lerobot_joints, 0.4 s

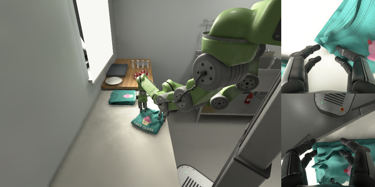R joints -23 -16 33 85 140 126 54, 391 -41 21, -2 8 -100, -28 96 9, 63, tips 18 -40 146, 18 39 147, -18 40 147, -18 -39 146. L joints -21 28 10 55 38 -114 22, 566 11 28, 0 0 -100, -80 60 0, 40, tips 18 28 147, 18 -28 146, -18 -27 146, -18 28 146. Torso joints 770. Base. Camera -17 640 711, 59 -61 -53, -72 -70 1
{"right_j1.pos": -23.4, "right_j2.pos": -16.3, "right_j3.pos": 33.1, "right_j4.pos": 85.2, "right_j5.pos": 140.4, "right_j6.pos": 125.9, "right_j7.pos": 53.7, "right_grip.pos": 50, "right_thumb_x.pos": 18.3, "right_thumb_y.pos": -39.7, "right_thumb_z.pos": 146.4, "right_index_x.pos": 18.4, "right_index_y.pos": 39.3, "right_index_z.pos": 146.7, "right_middle_x.pos": -18.4, "right_middle_y.pos": 39.6, "right_middle_z.pos": 146.8, "right_ring_x.pos": -18.4, "right_ring_y.pos": -39.3, "right_ring_z.pos": 146.3, "left_j1.pos": -21.1, "left_j2.pos": 28.3, "left_j3.pos": 10.3, "left_j4.pos": 54.5, "left_j5.pos": 37.6, "left_j6.pos": -114.2, "left_j7.pos": 22.0, "left_grip.pos": 32, "left_thumb_x.pos": 18.3, "left_thumb_y.pos": 27.6, "left_thumb_z.pos": 146.7, "left_index_x.pos": 18.4, "left_index_y.pos": -28.1, "left_index_z.pos": 146.1, "left_middle_x.pos": -18.4, "left_middle_y.pos": -27.4, "left_middle_z.pos": 146.5, "left_ring_x.pos": -18.4, "left_ring_y.pos": 27.8, "left_ring_z.pos": 146.4, "t1.pos": 770.0, "forward.pos": 0.0, "left.pos": 0.0, "turn_left.pos": 0.0}

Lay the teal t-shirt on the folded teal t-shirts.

{"right_j1.pos": -23.3, "right_j2.pos": -16.1, "right_j3.pos": 33.0, "right_j4.pos": 84.9, "right_j5.pos": 140.6, "right_j6.pos": 125.9, "right_j7.pos": 53.7, "right_grip.pos": 50, "right_thumb_x.pos": 18.3, "right_thumb_y.pos": -39.9, "right_thumb_z.pos": 146.4, "right_index_x.pos": 18.4, "right_index_y.pos": 39.6, "right_index_z.pos": 146.7, "right_middle_x.pos": -18.4, "right_middle_y.pos": 39.6, "right_middle_z.pos": 145.8, "right_ring_x.pos": -18.4, "right_ring_y.pos": -39.7, "right_ring_z.pos": 146.5, "left_j1.pos": -21.0, "left_j2.pos": 27.7, "left_j3.pos": 10.6, "left_j4.pos": 55.2, "left_j5.pos": 37.7, "left_j6.pos": -114.5, "left_j7.pos": 22.1, "left_grip.pos": 0, "left_thumb_x.pos": 18.3, "left_thumb_y.pos": -3.8, "left_thumb_z.pos": 133.6, "left_index_x.pos": 18.4, "left_index_y.pos": 13.1, "left_index_z.pos": 127.3, "left_middle_x.pos": -18.4, "left_middle_y.pos": 14.4, "left_middle_z.pos": 126.7, "left_ring_x.pos": -18.4, "left_ring_y.pos": -14.0, "left_ring_z.pos": 126.6, "t1.pos": 769.8, "forward.pos": 0.0, "left.pos": 0.0, "turn_left.pos": 0.0}
